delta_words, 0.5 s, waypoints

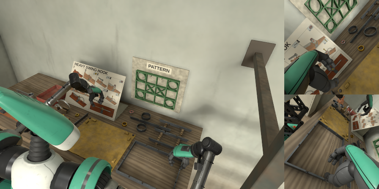R 212 766 526, -1 100 1, -86 -1 51, 28, tips 15 25 124, 23 69 125, 6 68 125, -10 40 66, -21 39 60. L -228 694 874, 0 100 0, -67 0 -74, 28, tips 15 -25 124, 24 -68 125, 6 -69 125, -10 -40 66, -22 -39 60. Base. Camera 851, 4 57 82, 100 -6 0

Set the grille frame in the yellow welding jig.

R right 13 down 25 near 13 ccw 6t500499500i500499500m500500500r500500500l501500500 L down 1 tipaway 0 open 1t500500500i500501500m500501500r500500500l501500499 B500500500
